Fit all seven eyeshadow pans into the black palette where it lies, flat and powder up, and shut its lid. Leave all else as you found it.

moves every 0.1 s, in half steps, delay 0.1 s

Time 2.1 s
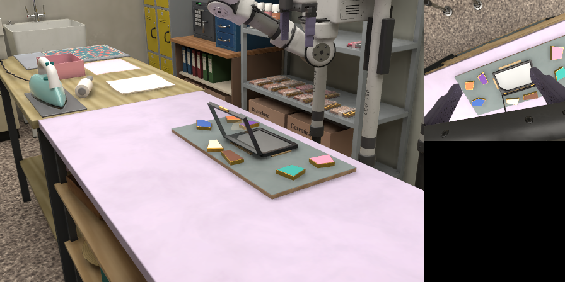C522 R553555555500600500536500407110e509531625

hold
R488496490501496497500
R472490476503492492500
R452484459507486483500
R437478447511480477500e501518457
R437478447511478477500e513494464
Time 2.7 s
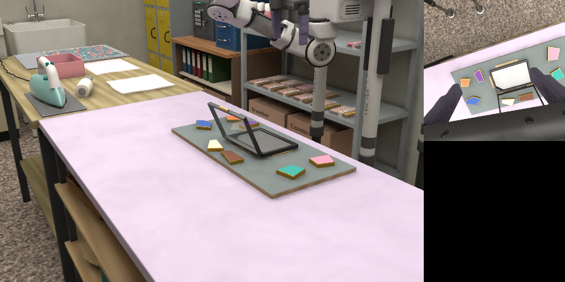C522 R546552549508600504543500409110e508533621

R449482457509482482500e522472477
R468488473504488491500e520472487
R485494488e510484497
Re503494501
R500500500500500500500
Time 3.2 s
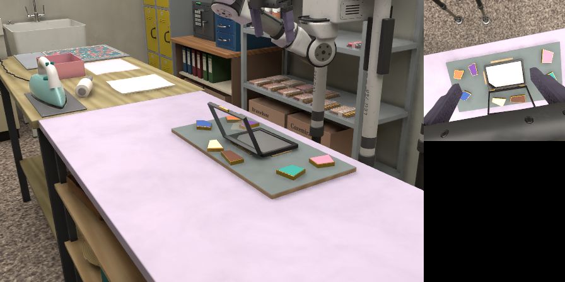C522 R536549541518598511552500415110e512530615

R501500502500500500460
R496512509498504501460
R488530520499508503460
R475554535498516505500
R466576549496524506460
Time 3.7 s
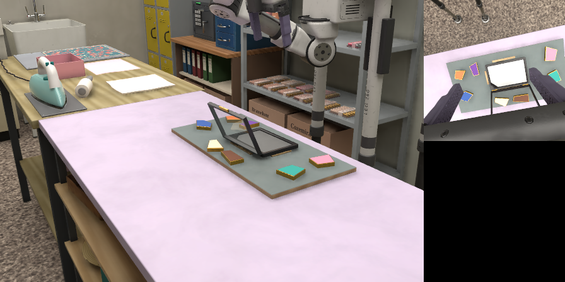C522 R535553544517598510549500413100e510531618

R458588559496532509466
R458594562497534511500e478530601
R458596562497534511500e486528599
R458596562498534510500
R456596563498534510500
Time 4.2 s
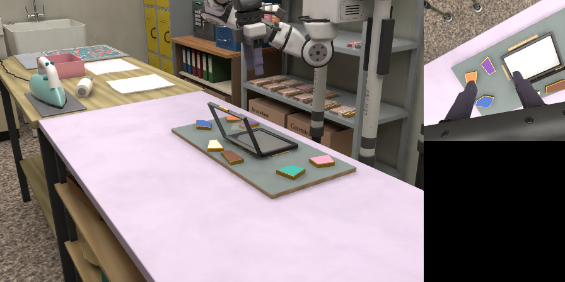C522 R525576559510599502524500403059e503539641

R456596563499534512500
R459596561499532512500
R461594556501530511500
R469582545502524508500
R480564531500516504500
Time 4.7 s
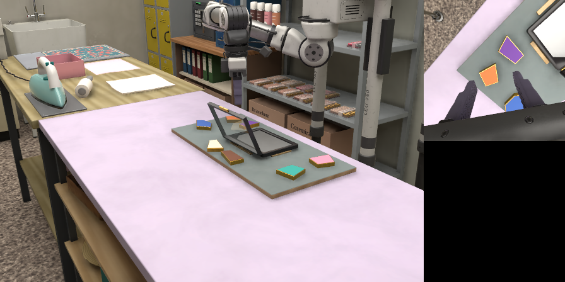C522 R514601575501600500496500400059e503548662

R490540516499508503500
hold
R498504501
hold
R500500500500500500489
R502506499
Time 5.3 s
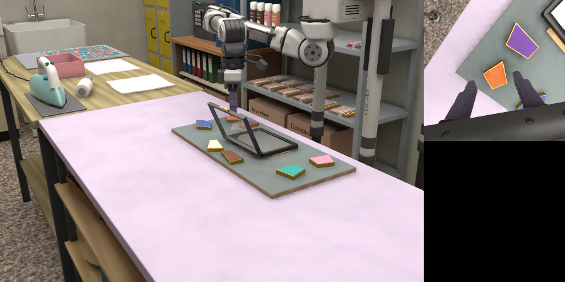C522 R512608578499600500490500400059e503551667

R505516497
R505522497
R502524499
R500520500
R500514500
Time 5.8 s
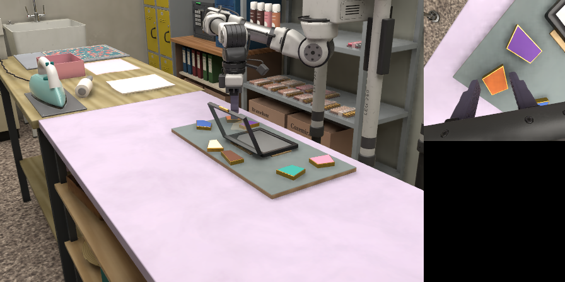C522 R513612577499600500490500400048e503553667

R500506500
hold
R500500500500498500488
hold
hold
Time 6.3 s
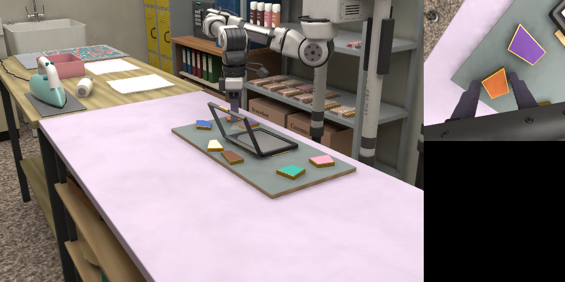C522 R513614577499600500491500400048e503554667

hold
hold
hold
hold
hold
R504480494502506499500
